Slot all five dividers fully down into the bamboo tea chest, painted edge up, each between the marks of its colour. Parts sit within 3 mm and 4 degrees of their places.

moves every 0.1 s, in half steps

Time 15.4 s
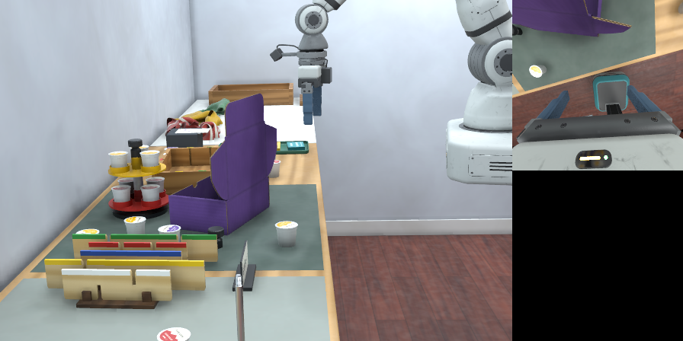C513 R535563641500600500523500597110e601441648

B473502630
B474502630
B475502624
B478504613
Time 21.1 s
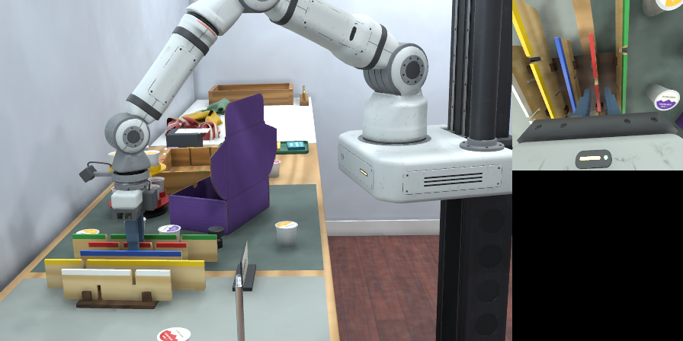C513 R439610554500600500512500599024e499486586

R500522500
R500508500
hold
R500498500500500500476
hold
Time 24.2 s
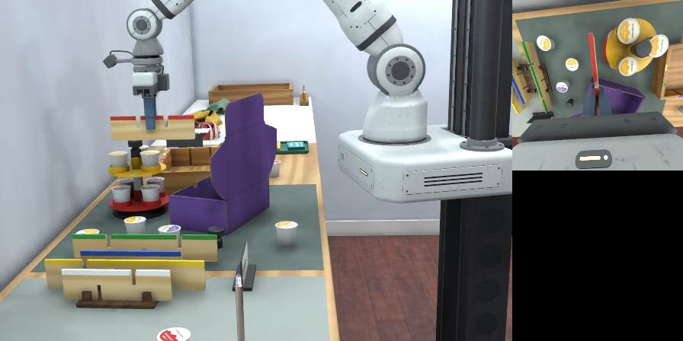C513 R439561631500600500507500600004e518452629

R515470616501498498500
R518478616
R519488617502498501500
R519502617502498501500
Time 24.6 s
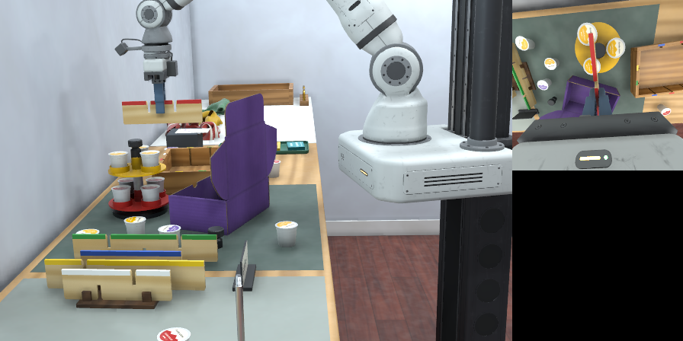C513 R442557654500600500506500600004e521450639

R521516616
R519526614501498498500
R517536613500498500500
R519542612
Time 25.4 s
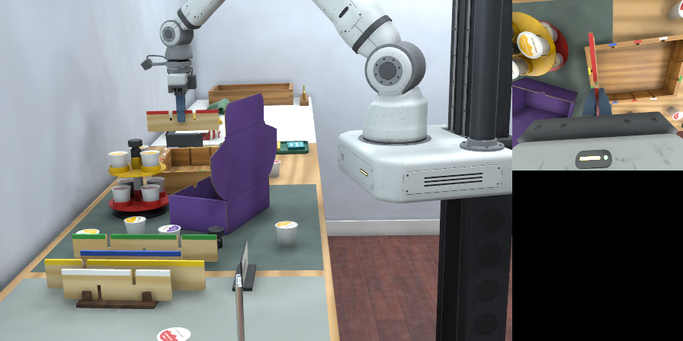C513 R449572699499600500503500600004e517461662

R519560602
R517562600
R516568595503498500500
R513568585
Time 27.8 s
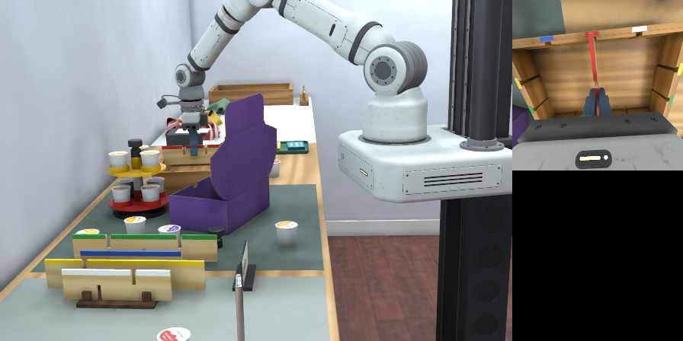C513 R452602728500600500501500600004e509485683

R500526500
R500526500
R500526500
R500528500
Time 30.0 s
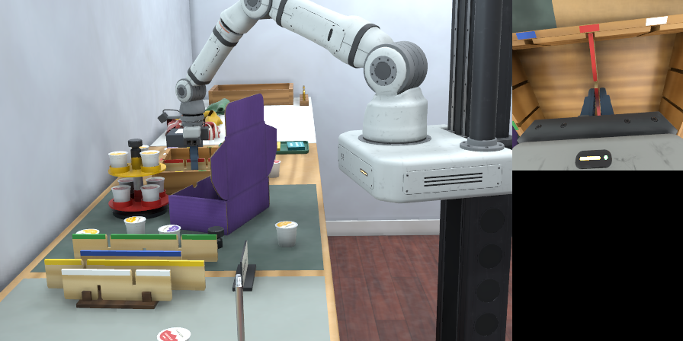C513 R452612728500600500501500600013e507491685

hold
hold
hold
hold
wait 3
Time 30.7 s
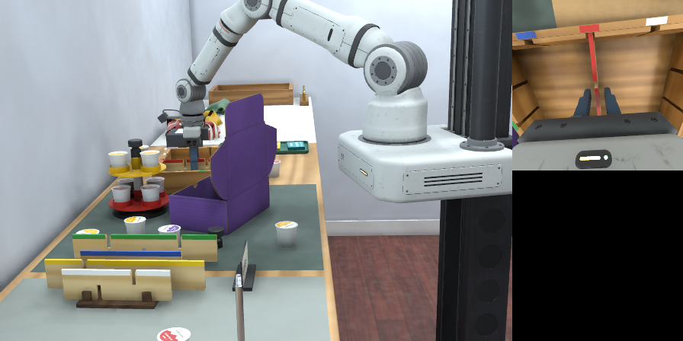C513 R452612728500600500501500600024e507491685

R502498501
hold
hold
hold
R500482500
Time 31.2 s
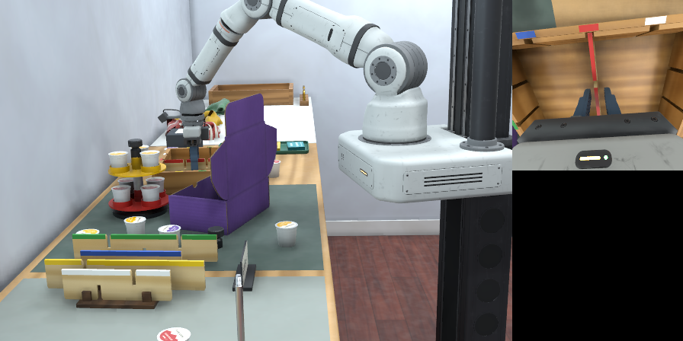C513 R452612728500600500501500600024e507491685

R501462498
R501434496
R501420486
R503420457
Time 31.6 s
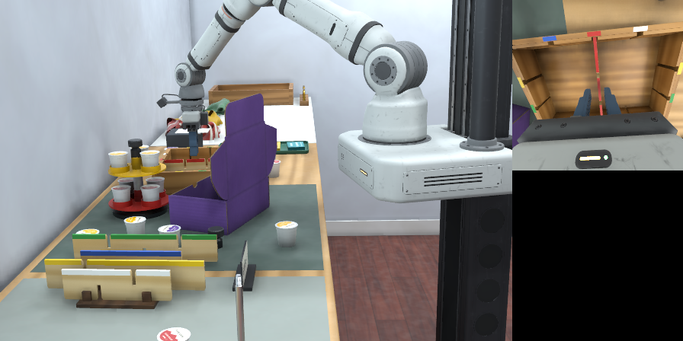C513 R452599726500600500501500600024e510484682

R505432424
R506446399
R506456389
R508464386
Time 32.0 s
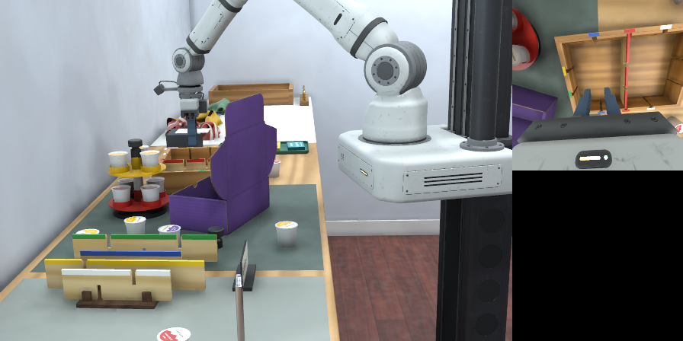C513 R454588707499600500501500600024e513469671

R508468383
R506470382
R503472382500502500500
R501474383500504500500
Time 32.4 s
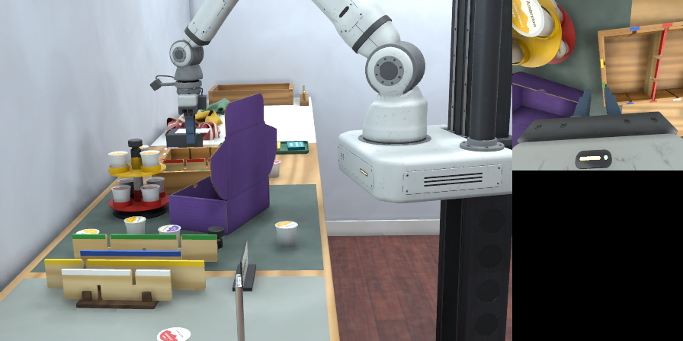C513 R455582683499600501502499600024e516459657

R498476383
R493476382498502499500
R489478382498502499500
R483480382
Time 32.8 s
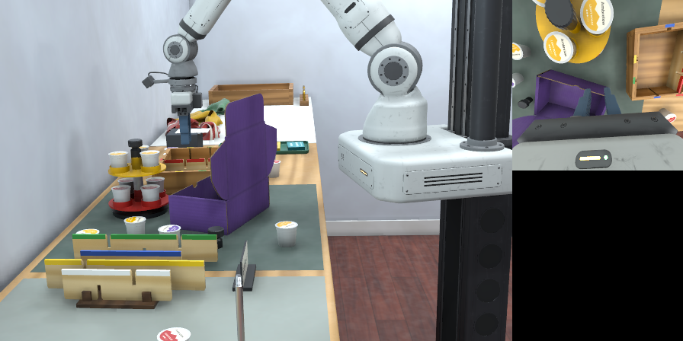C513 R454578659500600501504499600024e518453644

R478484383498502499500
R475490384500504500500
R472496384
R471504383499502502500
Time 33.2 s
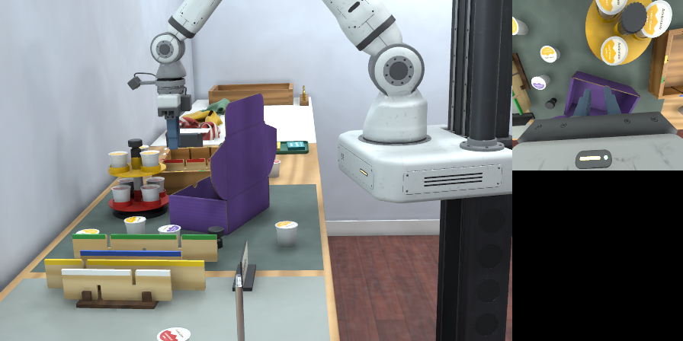C513 R449576636500600501506499600024e517452632

R469510384497502500500
R472518384
R474522385498504499500
R475526386
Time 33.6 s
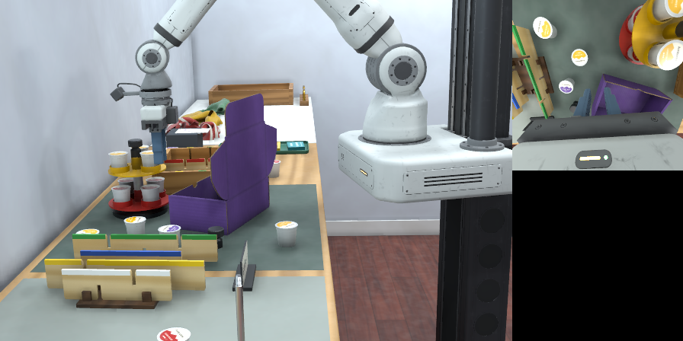C513 R444580612501600500508499600024e512456621

R475528386499504502500
R475532386
R475534386499502502500
R476538389500502500500
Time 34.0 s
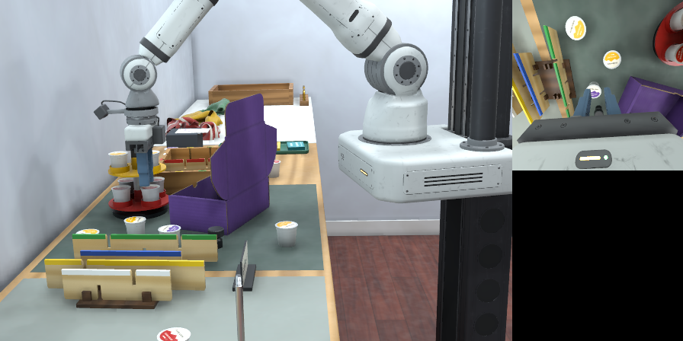C513 R439586589500600500510500600024e507464609

R477542390
R478548396500502500500
R481552406497502500500
R485550434497502500500
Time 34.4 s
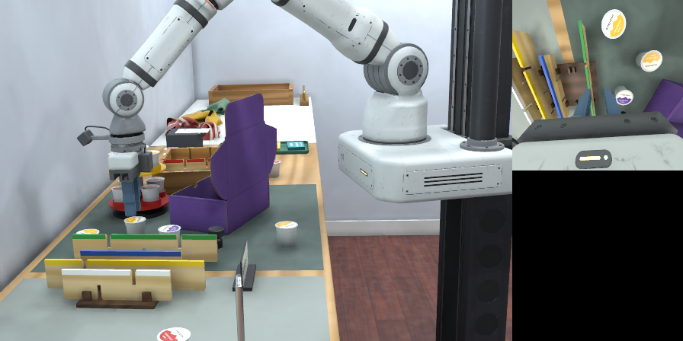C513 R435596569500600500511500599024e501475597

R492542461
R496524485
hold
hold
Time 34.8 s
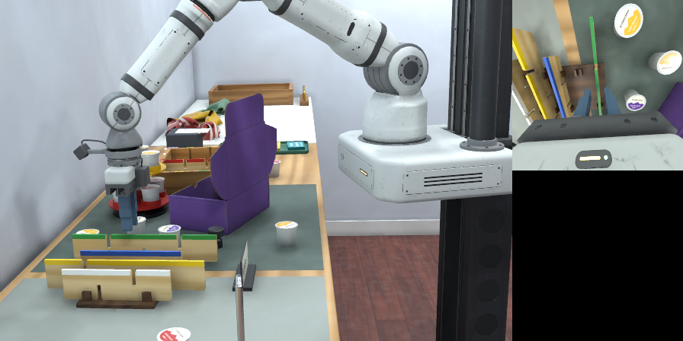C513 R435601566500600500511500599024e499480594

hold
hold
R500510500
R502524501
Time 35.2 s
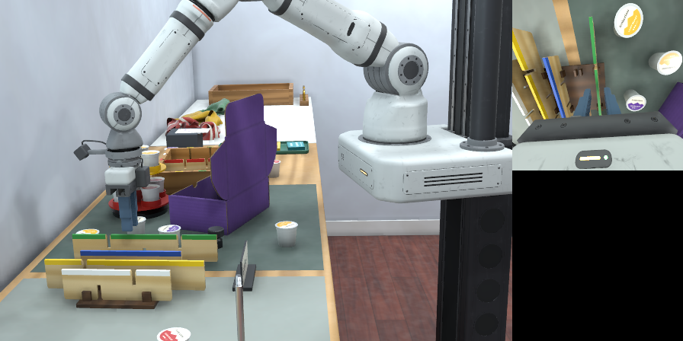C513 R435602566500600500511500599024e499480594

R502540501
R502546501
R502544501
R500534500
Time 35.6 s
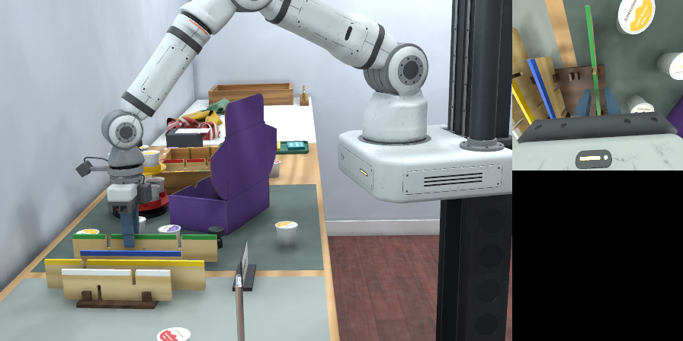C513 R435610566500600500511500599024e496485593

R500518500
hold
hold
R500500500500500500476
R500500500
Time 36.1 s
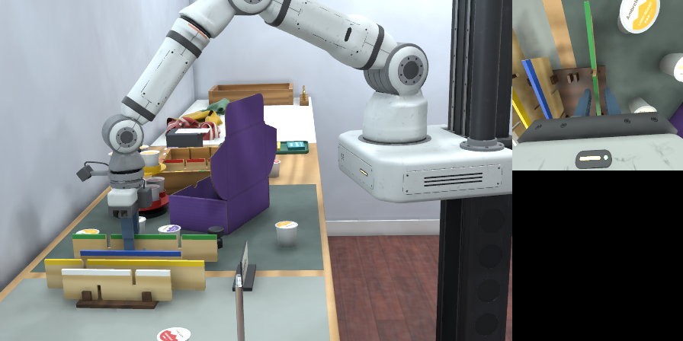C513 R435612566500600500511500599021e495487592

hold
hold
hold
hold
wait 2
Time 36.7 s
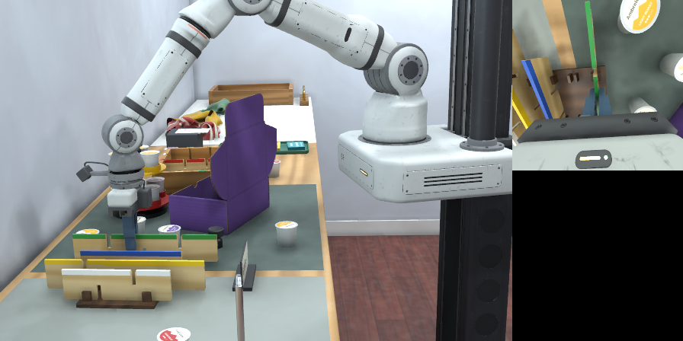C513 R435612566500600500511500599004e495487592

R500480500
R500458500
R500424500
R500406503
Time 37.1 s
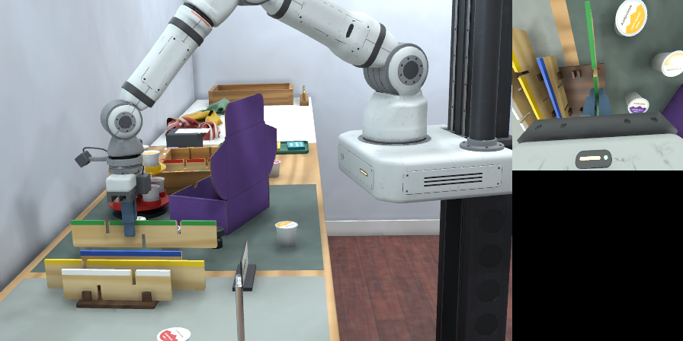C513 R435602566500600500511500599004e498482593

R487400518500490500500
R470412537500480500500
R447432560500472500500
R437450577501470498500
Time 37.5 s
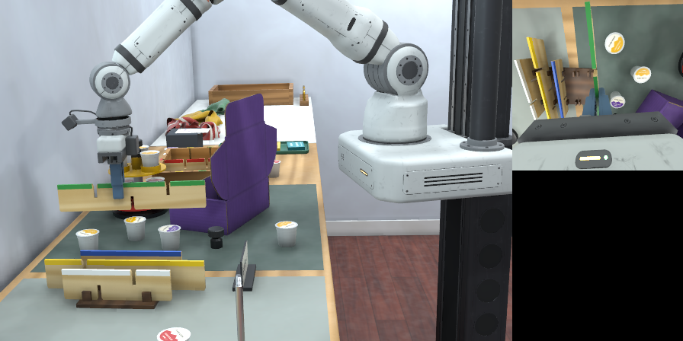C513 R427585575500600500497500600004e501474599

R446464595501468498500
R466470605502466501500
R501476608500466503500
R531482608502468501500
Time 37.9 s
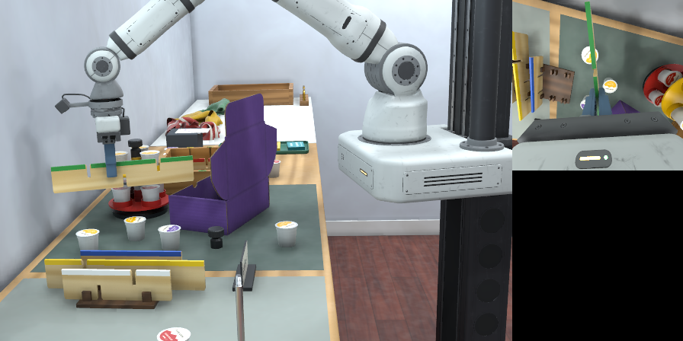C513 R423580595500600500474500597004e499472610

R555488604500468500500
R565490599501468498500
R575492594501466498500
R578494589501466498500
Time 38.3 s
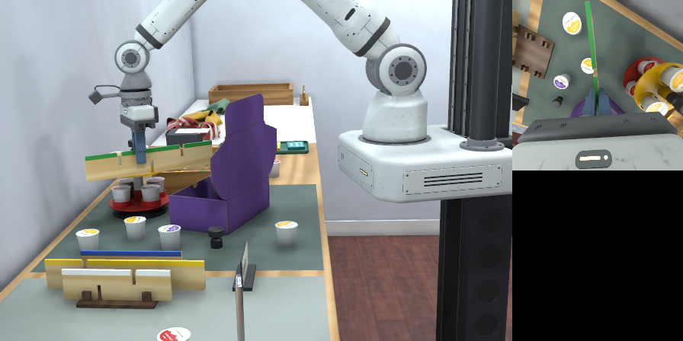C513 R436578615500600500452500588004e507462620

R579496587500468500500
R578498589500468500500
R575500594500468500500
R569502597501466498500
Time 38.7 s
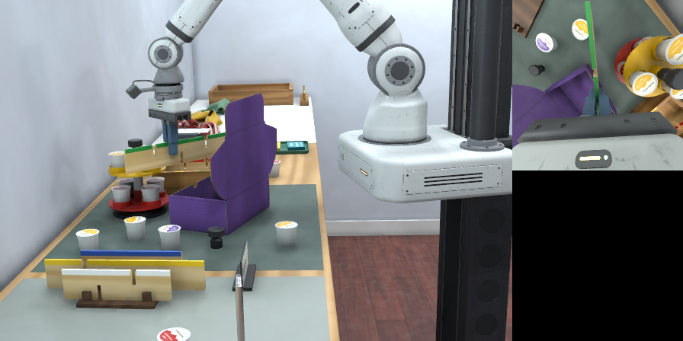C513 R451578634499600499434500575004e515454630

R560502603501466498500
R552504607501466498500
R543506610502468501500
R536510612502468501500
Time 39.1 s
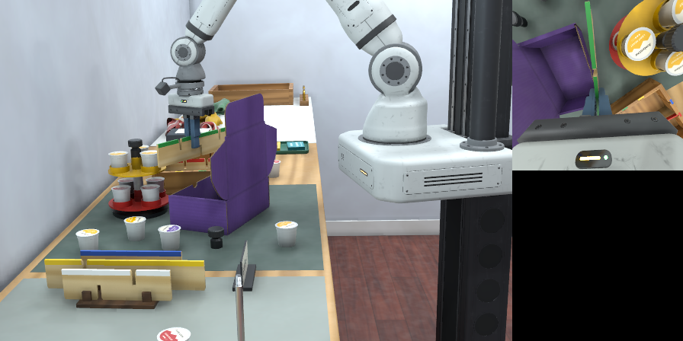C513 R460579655499600499419500558004e520451640

R526510615503468500500
R517512618501466498500
R507514618501466498500
R501516618500468500500
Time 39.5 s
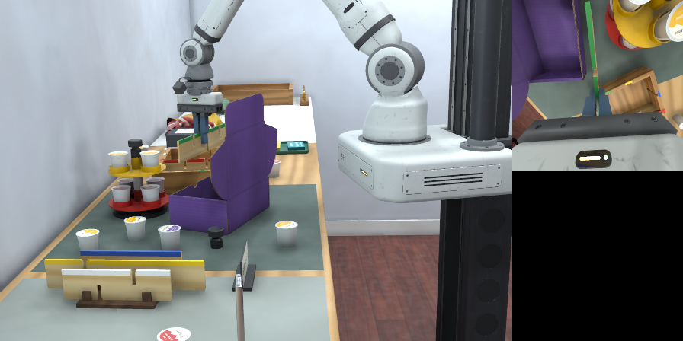C513 R463582679500600499407500538004e521454652

R497516618502468501500
R495516619502466501500
R494518618503466500500
R495524616501468498500
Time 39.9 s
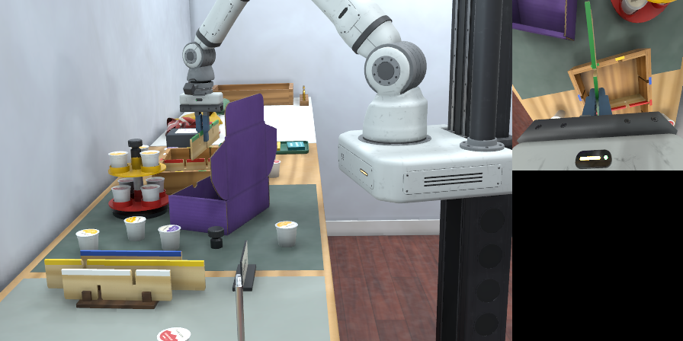C513 R462586703500600500401500515004e518461665

R494530611500470500500
R496534602502474501500
R498534576502484501500
R498532546
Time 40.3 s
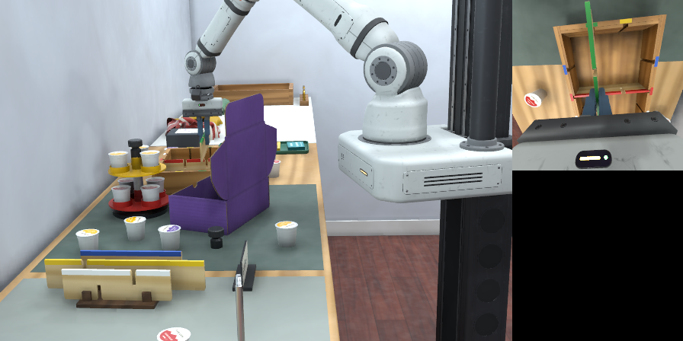C513 R461593721500600499400500500004e516471677

R498520519
hold
hold
hold
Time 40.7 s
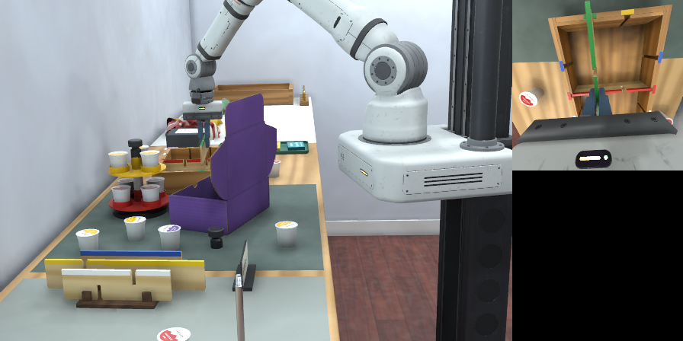C513 R461594722500600500400500501004e515474679

hold
R502502497
R505506494
R504512495
R501516498
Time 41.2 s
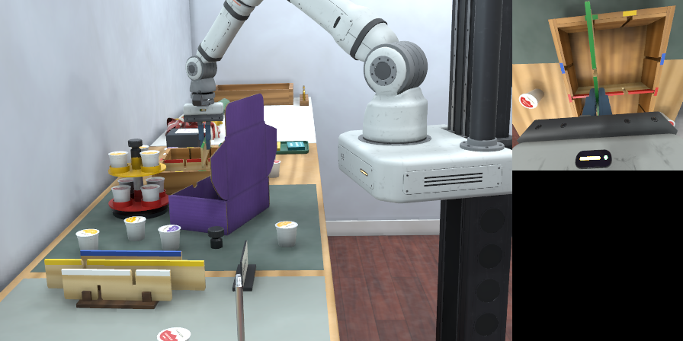C513 R461596721500600500400500501004e515474679

R500520500
R500524500
R500526500
R501528498
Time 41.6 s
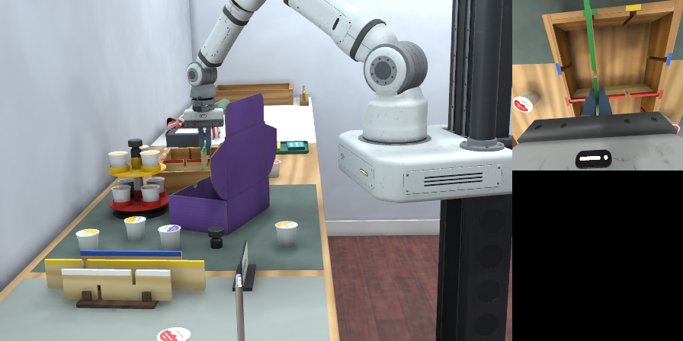C513 R461601722500600499400500501005e514476680

R501530496503500500500
R502530494
R501528496
R501530496
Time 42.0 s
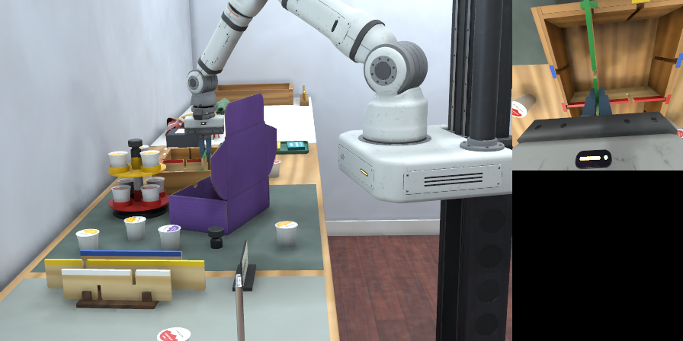C513 R461606722500600501400500501005e512479681

R501532496
R502530497
R501524498
R501518498
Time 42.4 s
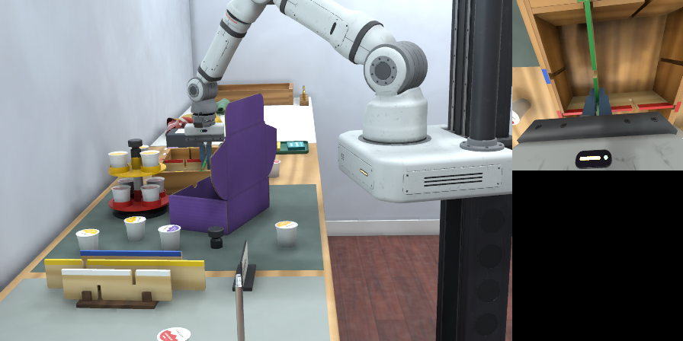C513 R461611722500600501400500501005e511483682

R501510498
hold
hold
R500500500498500499519
hold
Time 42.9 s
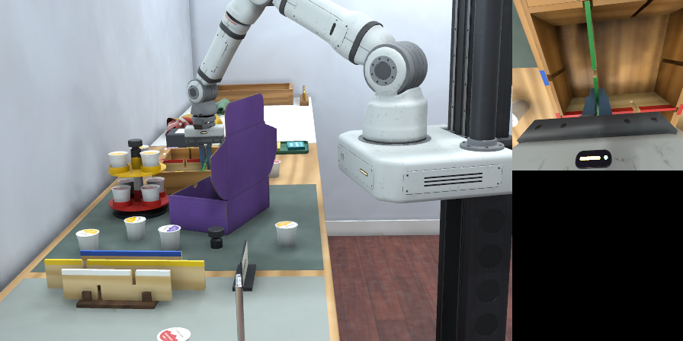C513 R461612721500600501400500501004e510483682

hold
hold
R500500500
hold
hold
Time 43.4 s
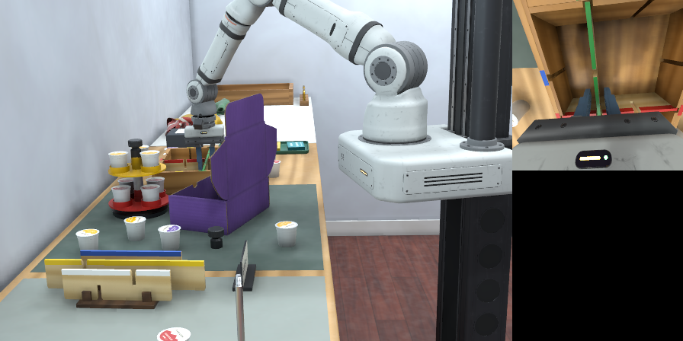C513 R461612721500600501400500501024e510484682

hold
R500480500
R501460498
R501432496
R501422486500496500500
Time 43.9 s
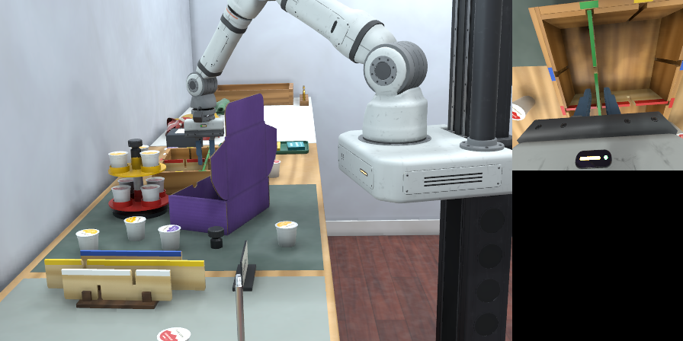C513 R461605721500600501400500501024e512479681

R498424456500488500500
R496438422500482500500
R495454396498478499500
R494464388498476499500
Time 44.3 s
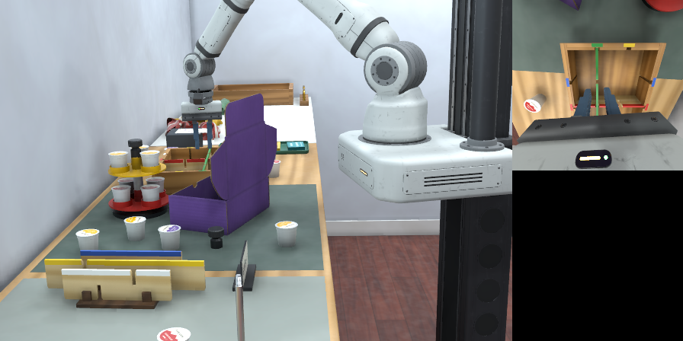C513 R461592708500600501401500490024e515467671

R494474385498476499500
R495478384500476500500
R493484382499476502500
R492486381499474502500
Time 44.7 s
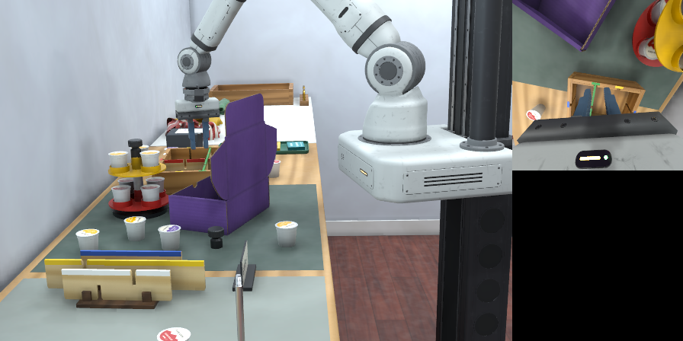C513 R460587685500600501404500473024e516459657

R491490383498474499500
R489492382498476499500
R488496383498476499500
R486498382500476500500
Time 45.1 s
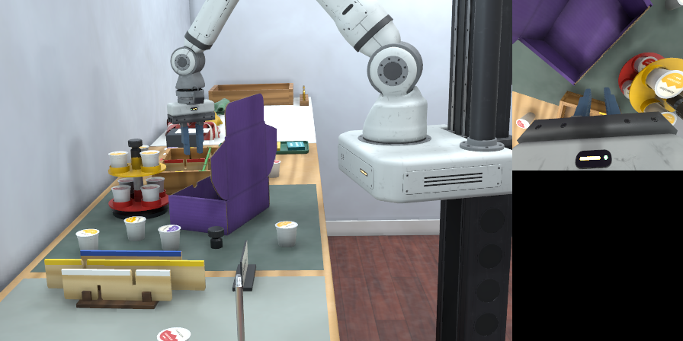C513 R458586661500600500410500457024e516455645

R486502382500476500500
R485502381497476500500
R483504382497476500500
R482506384500476500500
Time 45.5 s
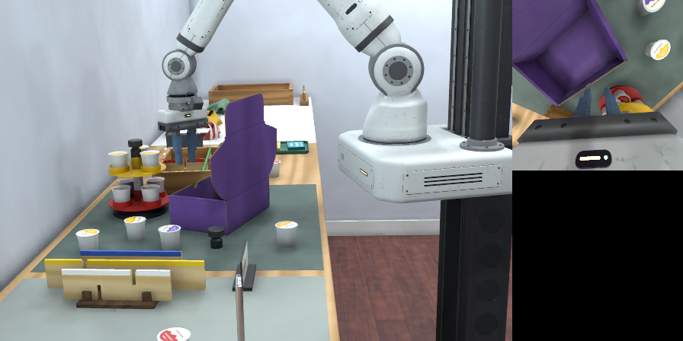C513 R455586637500600500418500442024e514455632

R483508382500476500500
R483508382498476499500
R482506384497476500500
R479506384499476502500
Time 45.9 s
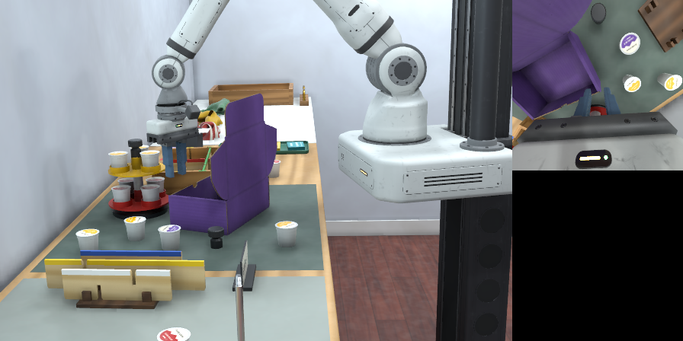C513 R452588613500600500429501429024e511457620

R481506383499476502500
R481508383500476500500
R479506384498476499500
R479506384498476499500
